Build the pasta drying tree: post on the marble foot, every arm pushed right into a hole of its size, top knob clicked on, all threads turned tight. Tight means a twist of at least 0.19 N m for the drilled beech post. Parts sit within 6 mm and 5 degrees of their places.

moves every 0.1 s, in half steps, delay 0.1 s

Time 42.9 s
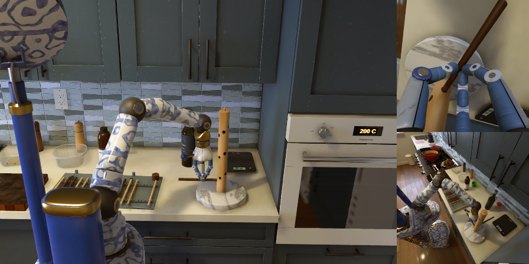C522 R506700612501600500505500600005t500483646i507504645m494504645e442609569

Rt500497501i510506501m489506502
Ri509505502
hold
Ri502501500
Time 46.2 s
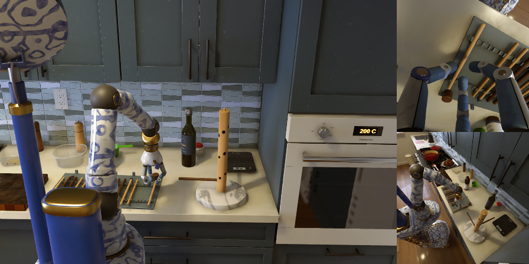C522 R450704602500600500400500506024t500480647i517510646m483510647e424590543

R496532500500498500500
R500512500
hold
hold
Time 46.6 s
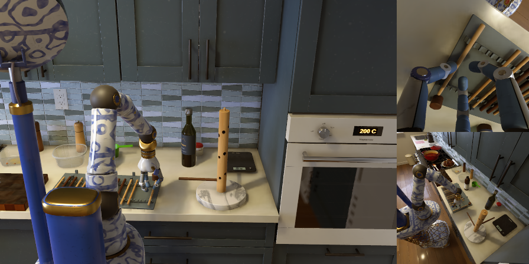C522 R449708602500600500400500505024t500480647i517510646m483510647e424591546

hold
R503522519
R505542535
R504542532
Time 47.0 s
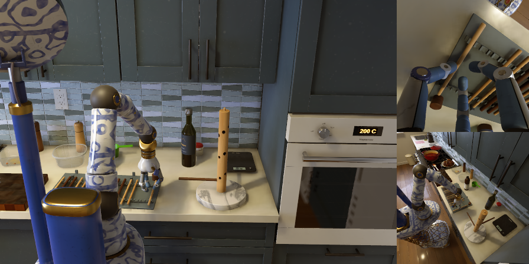C522 R450712606500600500400500505024t500480647i517510647m483510647e424594552

R502530516
R500516504
R499508502t500503500i498499500m503498500
Rt500505500i496498500m505497500
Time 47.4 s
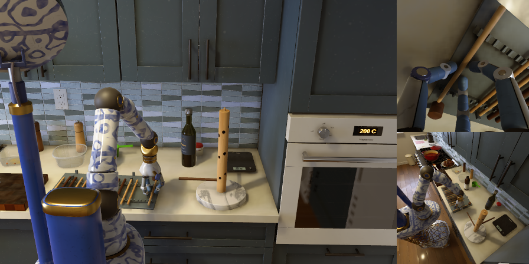C522 R450717608500600500400500505023t500481647i517510646m484509647e424596556

R500500500t500505500
Rt500505500i496497500m505497500
Rt500500499i496497500m505497500
R500500500i496497500m505497499
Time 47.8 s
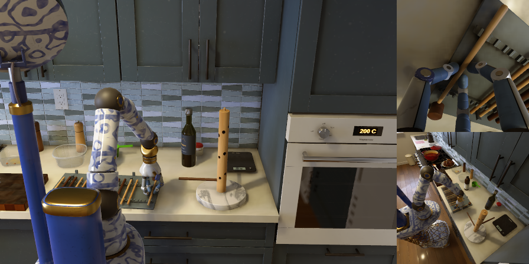C522 R450717608500600500400500505014t500484647i513508647m488507647e424596556

Rt500499499i495497500m506496499
Ri495497500m506496499
Ri495497500m500499500
Ri495497499
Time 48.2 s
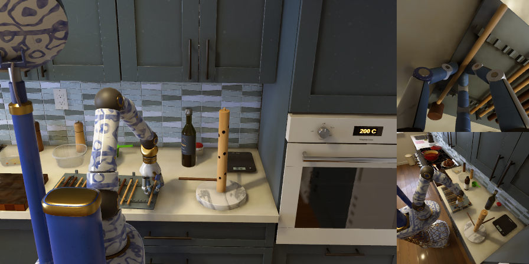C522 R450717608500600500400500505008t500483647i509505647m494505647e424596556

Rt500503499i496497497m505497497
Rt500506498i493495495m509494495
Ri494496495
R500492500m508495496
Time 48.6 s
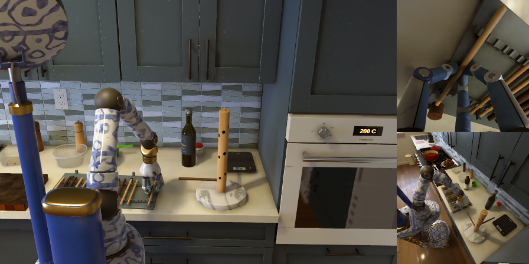C522 R450717608500600500400500505005t500483646i506504646m494503647e424596556

R500484500
R501470498
R501456498t500503499i493498497m507497496
R503446493500502500500
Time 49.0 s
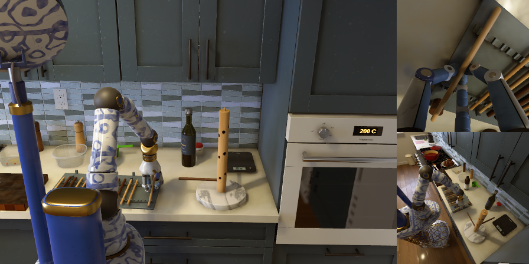C522 R450711608500600500400500505000t500487645i507501646m495501646e424594552

R509444480500506500500t500502502i496501501m501501501
R528458451500510500500
R550474426497514501500t500503501
R571482411497520501500t500506500
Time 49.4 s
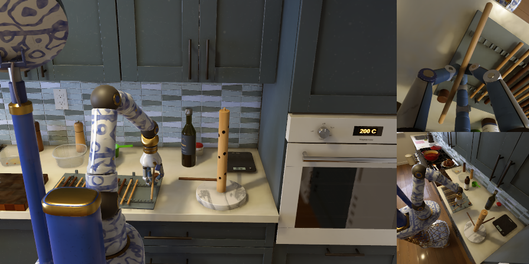C522 R454702601500600501401500510001t500489647i507503648m494502648e426589541

R586484409500524500500t500506500
R598482414500524500500t500503499i496499498m504499498
R609480425498526499500t500505496i492495495m508496495
R617480437498526499500t500507496i490494494m510494494
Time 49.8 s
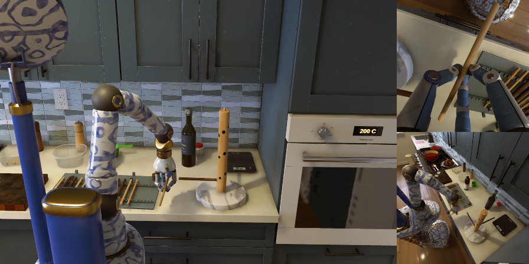C522 R476698581500600501404499529000t500491647i506503648m494503648e431587532

R621480448498522499500i490494494
R620482454498518499500e534514541
R612486464498514499500
R589496491499508497500
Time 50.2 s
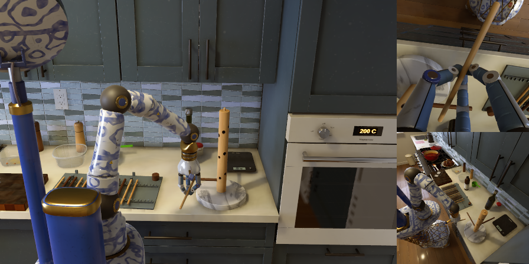C522 R498694572499600501409499541000t500492647i506503647m494503648e438589539

R564506513
R536506518499500497500
R514502508
hold
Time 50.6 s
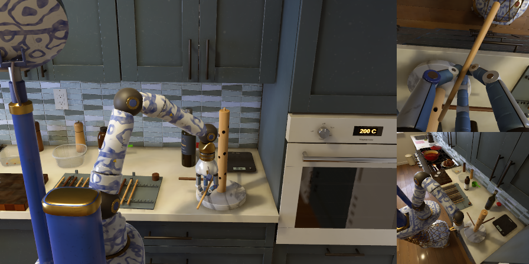C522 R510695573499600500410500543000t500492647i506503647m494503648e444593545

hold
hold
R492496488
R483490473
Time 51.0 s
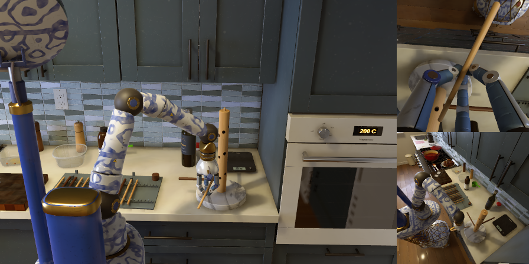C522 R510695572500600500410500543000t500492647i506503647m494503648e443592544

R474490474
R469496486
R461504509500498500500
R450510529499494502500
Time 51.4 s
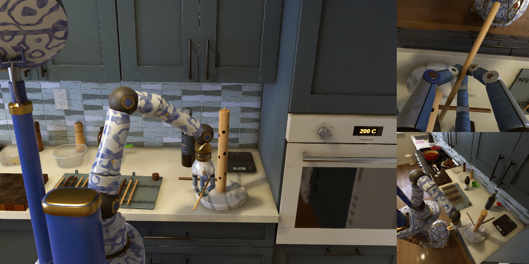C522 R503694570501600500410500543000t500492647i506503647m494503648e439589539

R440514544499492502500
R432518551500488500500
R427518553500486500500
R426518555500484500500
